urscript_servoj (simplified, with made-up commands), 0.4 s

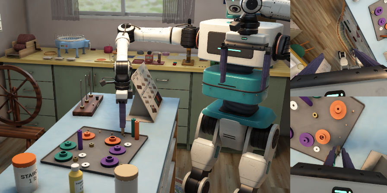R joints 96 69 -116 107 -94 71 93, 411 -363 816, -1 0 -100, -81 -59 1, 27. L joints 122 39 -96 102 -62 98 -116, 410 161 1101, 0 0 -100, 0 -100 0, 128. Torso joints 348. Base. Camera 1489 536 1419, -77 -55 -32, -59 81 1
right: servoj([1.6763, 1.1972, -2.0192, 1.8717, -1.6387, 1.2315, 1.6204])
right: rq_move(202)
left: servoj([2.1344, 0.6770, -1.6776, 1.7859, -1.0884, 1.7190, -2.0186])
left: rq_move(0)
set_torso([0.348])
set_base([0.000, 0.000, 0.0000])

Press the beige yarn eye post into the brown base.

right: servoj([1.6679, 1.1957, -2.0214, 1.8699, -1.6456, 1.2199, 1.6238])
set_base([0.000, 0.000, -0.0002])
